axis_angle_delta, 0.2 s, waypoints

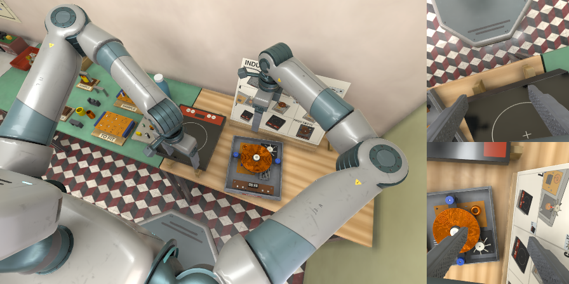R 636 -201 165, -1 0 -100, 100 -3 -1, 100. L 388 0 128, 2 -1 -100, 11 99 0, 100. Base. Camera 146 -251 828, 43 22 -87, 40 -92 -3

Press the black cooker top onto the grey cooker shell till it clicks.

right position: 0.4 6.1 0.0; rotation: 0.00 -0.01 1.00 24.1
left position: -1.5 2.4 -1.1; rotation: 0.01 0.07 1.00 9.2
base: 0.0 0.0 0.0
